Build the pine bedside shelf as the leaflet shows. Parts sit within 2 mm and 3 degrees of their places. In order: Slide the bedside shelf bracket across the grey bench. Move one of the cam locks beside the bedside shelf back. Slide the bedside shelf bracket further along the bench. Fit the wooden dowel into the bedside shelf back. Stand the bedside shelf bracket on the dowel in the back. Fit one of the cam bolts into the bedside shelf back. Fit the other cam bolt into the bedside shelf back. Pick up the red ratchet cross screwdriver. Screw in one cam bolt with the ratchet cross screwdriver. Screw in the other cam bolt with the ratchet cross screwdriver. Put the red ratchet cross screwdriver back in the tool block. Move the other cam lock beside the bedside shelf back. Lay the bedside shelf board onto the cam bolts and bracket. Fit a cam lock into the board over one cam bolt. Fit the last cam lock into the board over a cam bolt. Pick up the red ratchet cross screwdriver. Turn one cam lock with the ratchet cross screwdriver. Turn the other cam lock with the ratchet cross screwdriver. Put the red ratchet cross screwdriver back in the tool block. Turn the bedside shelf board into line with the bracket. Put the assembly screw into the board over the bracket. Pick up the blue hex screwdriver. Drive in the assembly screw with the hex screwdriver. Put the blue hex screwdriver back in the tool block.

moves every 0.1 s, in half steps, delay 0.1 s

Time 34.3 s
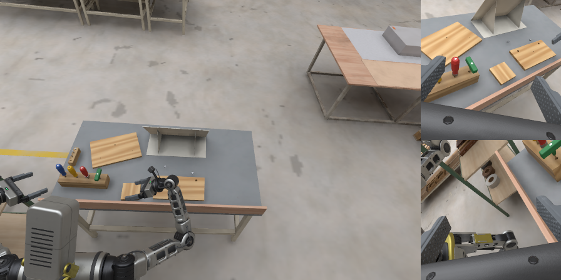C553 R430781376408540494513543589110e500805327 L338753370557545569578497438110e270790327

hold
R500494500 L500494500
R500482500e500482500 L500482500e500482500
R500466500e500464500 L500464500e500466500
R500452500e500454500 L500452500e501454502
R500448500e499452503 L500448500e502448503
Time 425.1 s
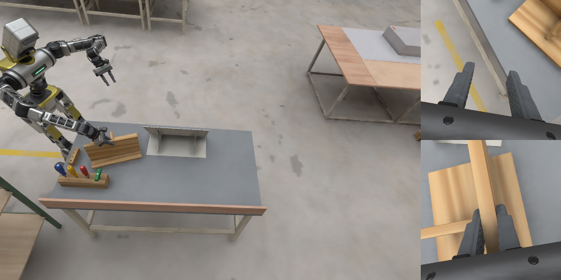C553 R377819475553583518533499406016e279751471 L358785574546582465438501422042e319761661

R477468505504536500500e479448489
R471476506506544499500e486436504
R469482507504544500500e493440516
R469486510506544501500e497458514
R469488510506546501500e495472508
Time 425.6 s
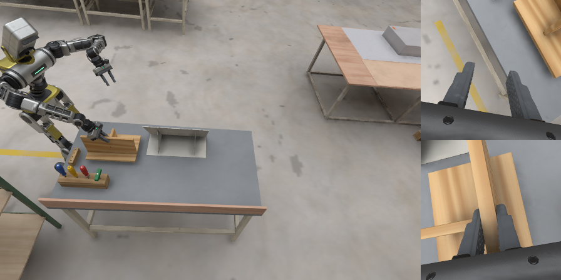C553 R371814475557582497497499400016e276736473 L358785574546582465438501422042e319761661

R468492513504548500500e497480507
R468492513504548500500e500486507
R470492516504548500500e503496505
R473492514503542498500e503506498
R480492513503532498500e505510497
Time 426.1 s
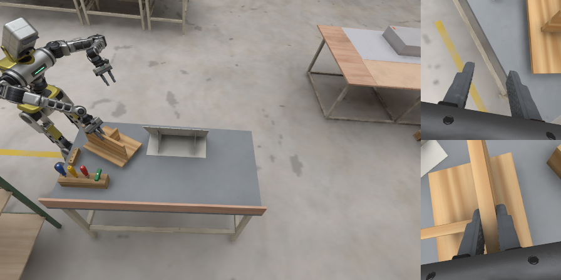C553 R363814478549582472453499412016e276730477 L358785574546582464438501422042e319761661

R480494513503530498500e508514497
R479494515503536498500e511520498
R478494518502540496500e513526499
R478492521503540498500e517526504
R479494520503536498500e518528506
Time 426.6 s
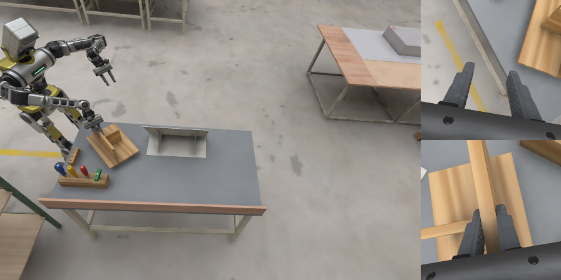C553 R357814482537582457425499434016e279735477 L358785574546582464438501422042e319761661

R483494518502530499500e515526505
R484494517501532497500e518526510
R483496522501538497500e522524520
R482498528501544497500e528520534
R481500530501548497500e529514543
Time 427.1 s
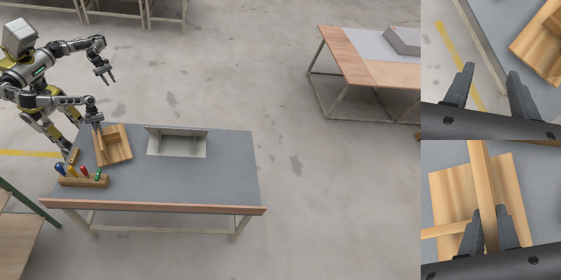C553 R353814487519582447407499464016e284742480 L358785574546582465438501422042e319761661

R484500527501544497500
R487502525500534496500
R492510517500522496500
R496520509498512497500
R498524504499506498500
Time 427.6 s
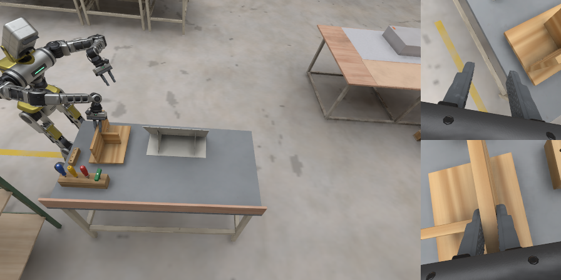C553 R349817493501582443400500497016e289747490 L358785574546582464438501422042e319761661

R499520503
R501510502
hold
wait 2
R498500501
R500508500501502502526
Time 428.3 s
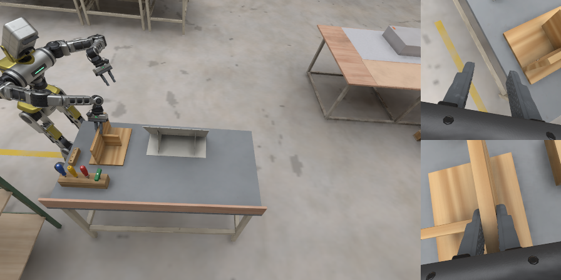C553 R349822493501582442400500499016e290750491 L358785574546582464438501422042e319761661

hold
hold
hold
R497498502
R498484513
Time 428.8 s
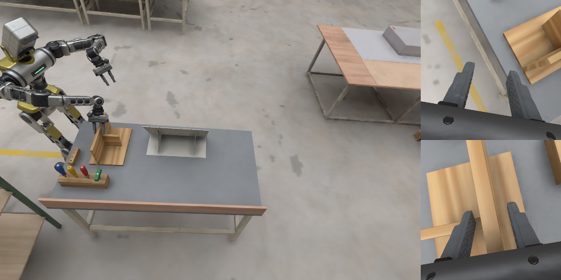C553 R349823493500582442400499500042e291751492 L357785574546581464438501422042e319761661

R500466523500498500500
R499452533500496500500
R493444535500492500496
R481446523499480503500
R470454509500466504496
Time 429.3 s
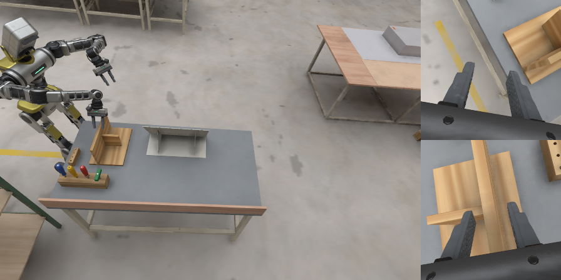C553 R348813499502582443400499496038e290745493 L357785574546581464438501422042e319761661

R459466495503462505500
R456476485506464506500
R461486482506472506500
R467496481507478503495
R460508473510476505500
